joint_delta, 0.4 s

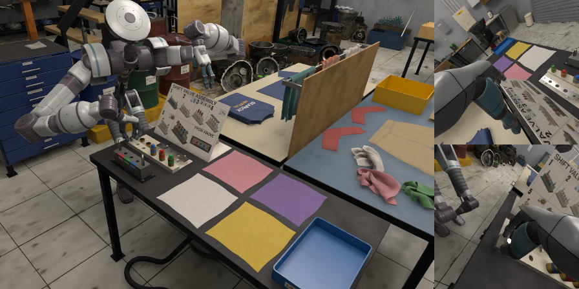R joints 76 55 -37 127 101 -86 -46, 515 -160 41, 0 0 -100, -28 96 0, 22, tips 22 39 153, 30 79 154, 5 84 154. L joints 138 57 -68 125 79 -98 64, 637 192 343, 0 0 -100, -100 0 0, 119, tips 22 14 152, 30 -130 154, 6 -130 154. Torso joints 287. Base. Camera 1962 -605 941, -69 48 -53, 54 84 5

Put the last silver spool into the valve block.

R500500500500500500500497t500503499i500500500m500500500 B500500500
